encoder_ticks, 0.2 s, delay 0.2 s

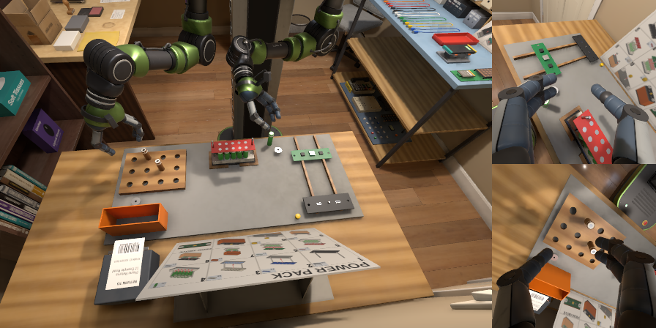R joints 33 5 112 -11 -79 -164, 455 -488 163, 0 0 -100, -63 77 0, 64, tips 0 -41 146, 12 40 147, -12 39 147. L joints -67 -1 103 -68 -74 -161, 414 -44 174, 59 54 -60, 78 -58 24, 51, tips 0 35 145, 12 -33 146, -12 -34 146. Torso joints 693. Base. Camera 900 -199 688, -54 9 -84, 12 99 3
2422,2102,3327,1919,1152,185,64,0,-41,146,12,40,147,-12,39,147,1286,2035,3215,1277,1202,213,51,0,35,145,12,-33,146,-12,-34,146,693,0,0,2048

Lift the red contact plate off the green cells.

2422,2102,3328,1919,1152,185,64,0,-41,146,12,40,147,-12,40,147,1372,2170,3202,1503,1070,356,52,0,35,145,12,-34,146,-12,-34,146,693,0,0,2048
